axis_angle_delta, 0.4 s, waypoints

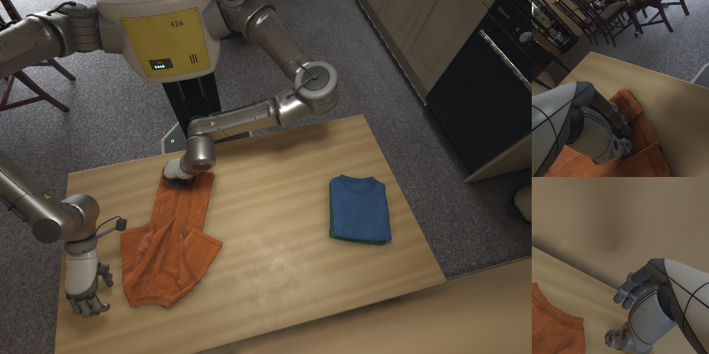R 779 -269 99, 24 -5 -97, 95 -20 25, 41, tips 14 22 134, 25 79 135, 7 79 135, -11 80 131. L 459 -53 18, 2 4 -100, 33 94 5, 3, tips 17 -41 134, 25 -61 135, 7 -61 135, -11 -61 131. Base. Camera 926 111 871, -44 11 -89, 23 97 0

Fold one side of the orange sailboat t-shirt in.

right position: -4.1 -2.5 1.4; rotation: 0.19 0.94 0.28 8.9; gripper: 4.3; thumb: 0.0 -0.1 0.0; index: 0.0 0.1 0.0; middle: 0.0 0.1 0.0; ring: 0.0 0.1 0.0
left position: -0.1 0.1 -0.3; rotation: 0.90 0.35 -0.26 0.3; gripper: 0.5; thumb: 0.0 0.1 0.0; index: 0.1 -0.3 0.1; middle: -0.1 0.0 0.1; ring: 0.0 0.0 0.0
base: 0.0 0.0 0.0
